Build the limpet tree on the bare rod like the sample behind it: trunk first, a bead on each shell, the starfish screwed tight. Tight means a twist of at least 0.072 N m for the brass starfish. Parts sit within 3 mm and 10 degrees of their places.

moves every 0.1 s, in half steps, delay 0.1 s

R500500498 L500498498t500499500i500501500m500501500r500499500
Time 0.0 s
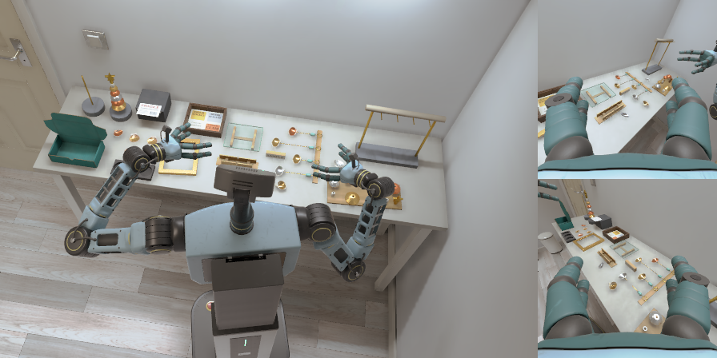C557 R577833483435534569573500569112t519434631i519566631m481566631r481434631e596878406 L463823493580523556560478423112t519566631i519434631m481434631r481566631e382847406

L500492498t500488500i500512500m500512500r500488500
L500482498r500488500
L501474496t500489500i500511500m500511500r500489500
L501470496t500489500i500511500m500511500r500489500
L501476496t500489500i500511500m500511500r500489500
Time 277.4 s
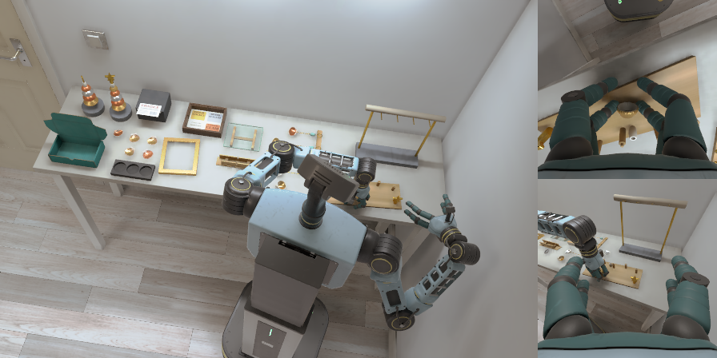C557 R656833442478534591597500524112t519434631i519566631m481566631r481434631e633877365 L610895480499600500414499550024t519520631i519480631m481481631r481520631e535841490

hold
Lm500511496r500488496
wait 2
L498492500496500501500
L498486500489500504500
L496486497482500509500m500511496
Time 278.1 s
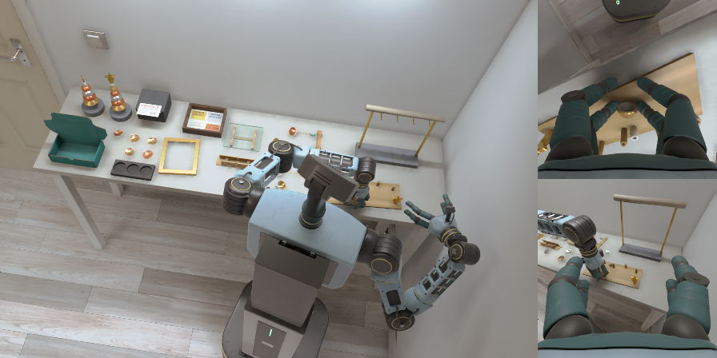C557 R656833442478534591597500524112t519434631i519566631m481566631r481434631e633877365 L610895480499600500414500552024t519520631i519480631m481481631r481520631e535841490

L495488495477500512500
L495492493477500514500r500488497
L495494493481500513500t500506500i500494500m500504497r500494498
L495496495486500507500t500508500i500492500m500500498r500498498
Lm500499498r500500498
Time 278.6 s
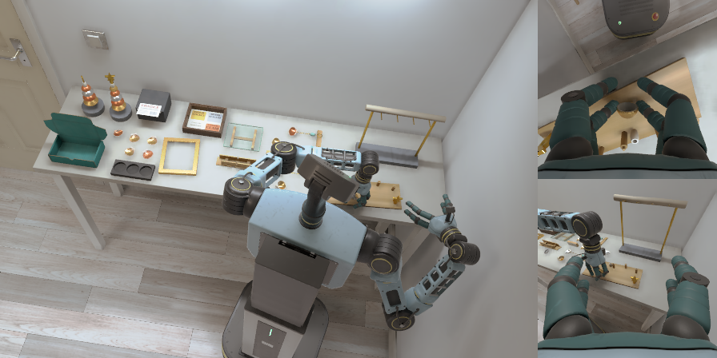C557 R656833442478534591597500524112t519434631i519566631m481566631r481434631e633877365 L610893479492599486414500552026t519521631i519479631m481480631r481520631e538840489

Lm500498499r500502499
Li500498500m500498500r500503500
Lm500497500r500504500
L498496498m500495501r500506501
L498482498
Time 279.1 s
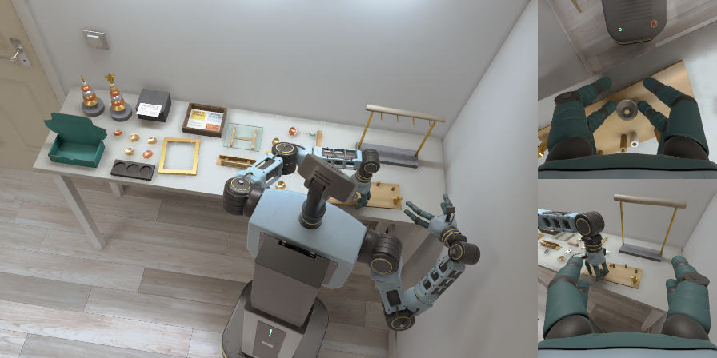C557 R656833442478534591597500524112t519434631i519566631m481566631r481434631e633877365 L609893479490598483414501552040t519528631i519472631m481477629r481523630e538840488

L498468500502498500500m500496501r500504501
L500462500502490500500m500498501
L500464498502478498500
L503472496505458497500
L505480495507440497500e488496510
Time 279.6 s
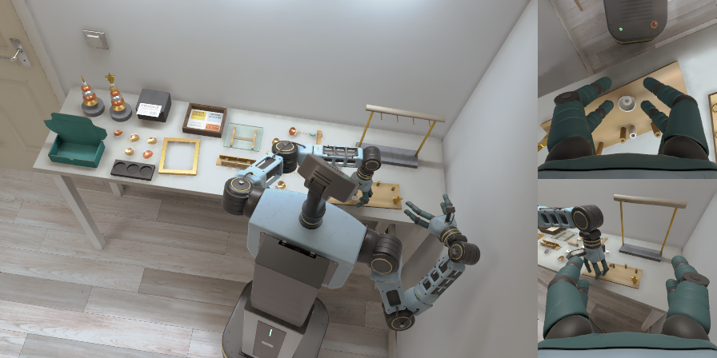C557 R656833442478534591597500524112t519434631i519566631m481566631r481434631e633877365 L610888479491598484412500548040t519528631i519472631m481472631r481528631e538838489

L509484496511422498500
L511486498513408498500
L513486498513400498500
L514488501512396500500
L516488503512396502500
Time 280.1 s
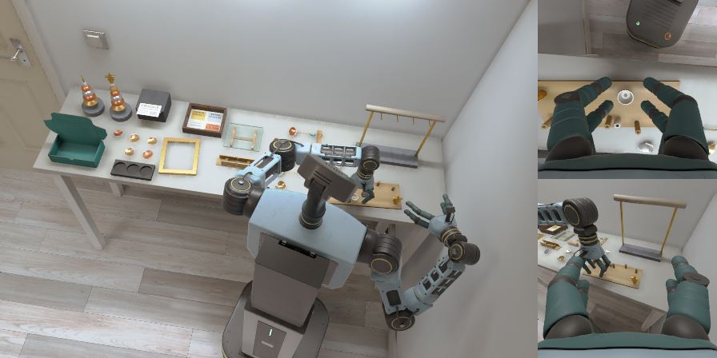C557 R656833442478534591597500524112t519434631i519566631m481566631r481434631e633877365 L613885479501599489400500492040t519528631i519472631m481472631r481528631e536839490

L515490505509394504500
L513494507507394504500
L510498510505394503500
L510500512504394503500e510500492
L507500514502394502500e510502492
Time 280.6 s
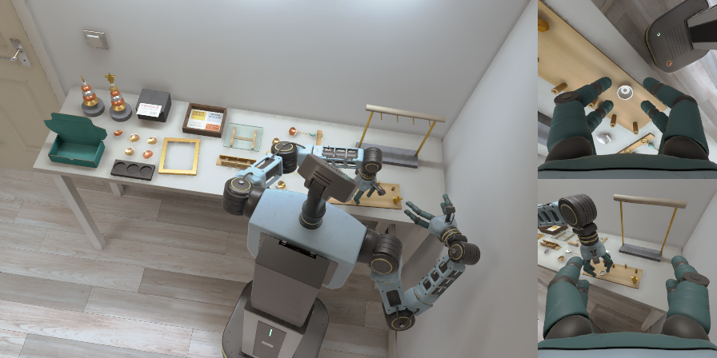C557 R656833442478534591597500524112t519434631i519566631m481566631r481434631e633877365 L616884480503600496430499429040t519528631i519472631m481472631r481528631e539840488

L507498516502394502500
L503500515502392502500
L503500517502392502500
L499500516502394502500
L497500518502394502500
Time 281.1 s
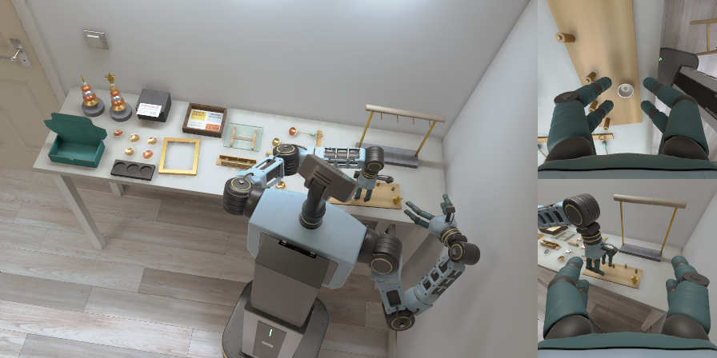C557 R656833442478534591597500524112t519434631i519566631m481566631r481434631e633877365 L617884483503600499487499401040t519528631i519472631m481472631r481528631e540840487

L495500517502394502500
L493500515500394502500e500502498
L489500514500396502500e497492505
L489500512500406502500e497492505
L488500510500418502500e497498504
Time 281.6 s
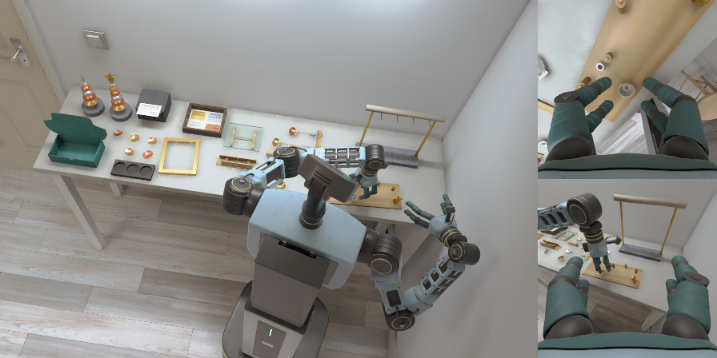C557 R656833442478534591597500524112t519434631i519566631m481566631r481434631e633877365 L617884487501600500555500416040t519528631i519472631m481472631r481528631e540842486

L491500506498436502500e498502500
L493500505498454500500
hold
L496500501500486500500
L496498499
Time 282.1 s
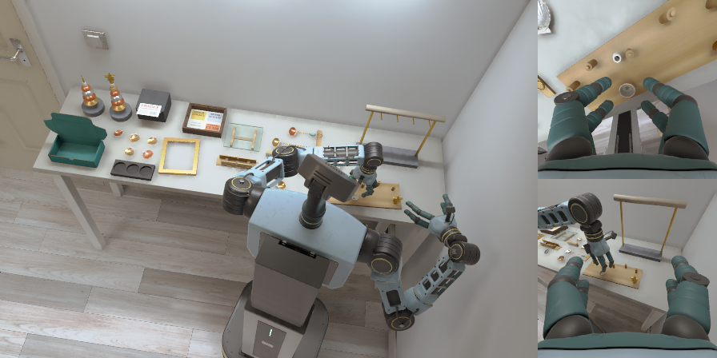C557 R656833442478534591597500524112t519434631i519566631m481566631r481434631e633877365 L615884488500600500585499447040t519528631i519472631m481472631r481528631e540842486

hold
hold
hold
L498512498498506502500
L500524498498512502500
L500534498495514503500
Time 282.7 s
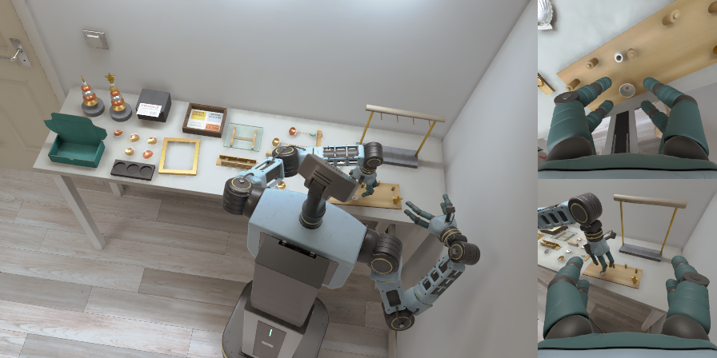C557 R656833442478534591597500524112t519434631i519566631m481566631r481434631e633877365 L615884488500600499586500448040t519528631i519472631m481472631r481528631e540842486

L500538498496514501500
L498536498498510502500
L498534498
L496530497
L498526498
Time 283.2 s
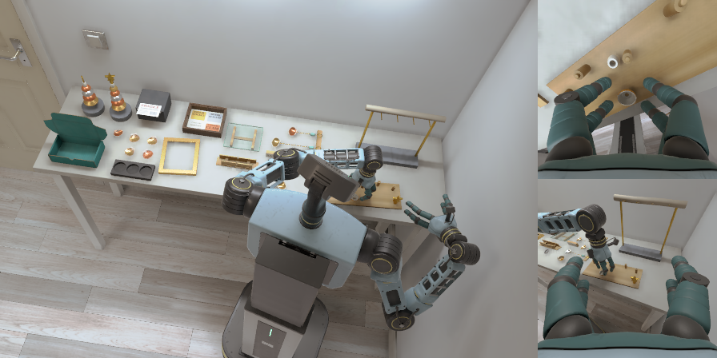C557 R656833442478534591597500524112t519434631i519566631m481566631r481434631e633877365 L616892488498600497581500442040t519528631i519472631m481472631r481528631e541844484

L498518500
hold
hold
Lt500494500i500505500m500505500r500496500
L496500497
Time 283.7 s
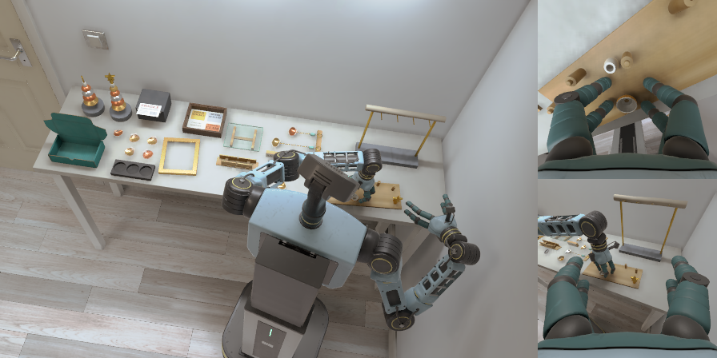C557 R656833442478534591597500524112t519434631i519566631m481566631r481434631e633877365 L616895488498600497581500442040t519528631i519472631m481472631r481528631e540845484

Lt500494500i500505500r500496500
Lt500496500i500505500m500504500r500496500
Lm500504500r500496500
Lt500497499i500504499m500504499
Lt500494498i500508498m500509498r500492498
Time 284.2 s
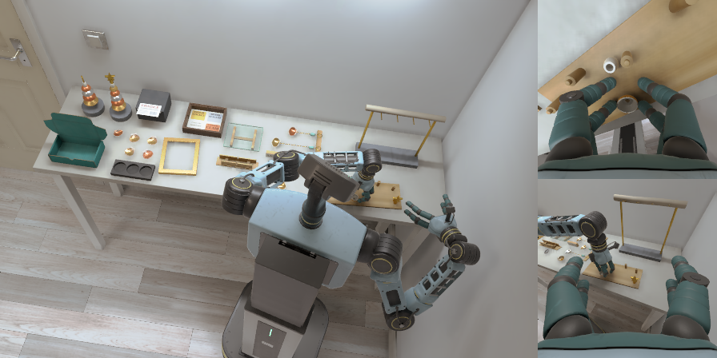C557 R656833442478534591597500524112t519434631i519566631m481566631r481434631e633877365 L616895488498600497581500441026t519520631i519479631m481477631r481523631e540845484

Lt500501500i500501500m500502500r500497500
Lt500502501i500499501m500502501r500497500
Lt500503501r500497500
Lm500503500r500496500
Lm500504499
Lr500495500
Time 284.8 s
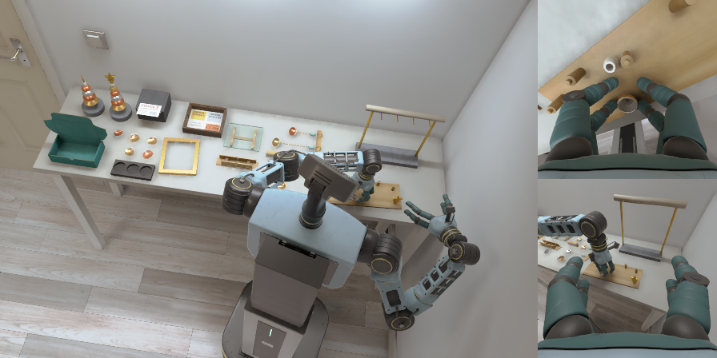C557 R656833442478534591597500524112t519434631i519566631m481566631r481434631e633877365 L616895488498600497581500441023t519520631i519481631m481478632r481522632e540845484

L498498500r500495499
L498490500m500505499
L498480500503502496500
L496470497512506490500r500494498
L497464495522510482500m500506498
L495462493534514474500
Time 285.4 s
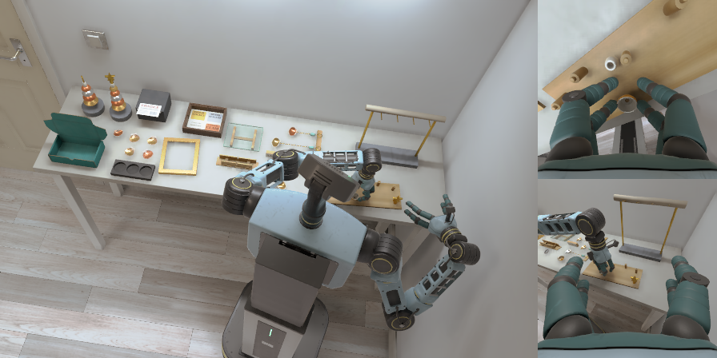C557 R656833442478534591597500524112t519434631i519566631m481566631r481434631e633877365 L616891488502600502580500440023t519520631i519481631m481478632r481521632e538845485

L497464493541518465500r500494498e449506533
L497470493547520460500m500507498e442508533
L499478494547520456500e441510529
L502486492548520454500r500493498e438514524
L502490492546522452500e437520518
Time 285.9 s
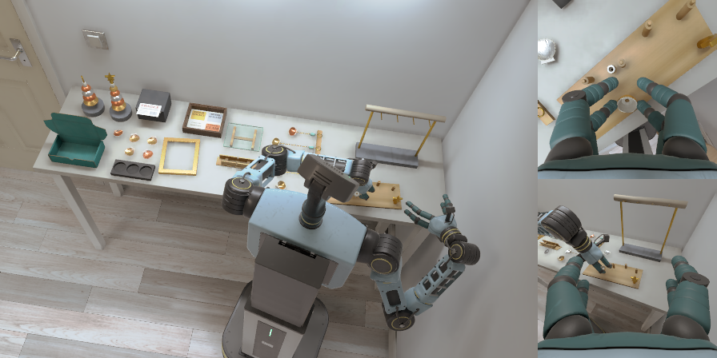C557 R656833442477534591597500524112t519434631i519566631m481566631r481434631e633877365 L616886488526593527572500431023t519520631i519481631m481478631r481521631e530847490

L500494492545522450500m500508498e431538507
L500494492543522449500e426560492
L497494493541522447500r500492498e421574478
L497494495541522447500e415582465
L496496497539520445500m500509497e409584454
